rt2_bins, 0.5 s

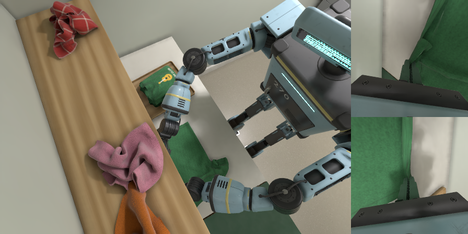R 690 -159 36, 53 1 -85, 85 4 53, 3. L 733 113 58, 60 -1 -80, -80 3 -60, 4. Base. Camera 679 77 1044, -17 -30 -94, -88 47 0

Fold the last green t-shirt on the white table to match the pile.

0 119 128 133 128 119 120 252 94 129 143 124 128 127 251 128 128 128
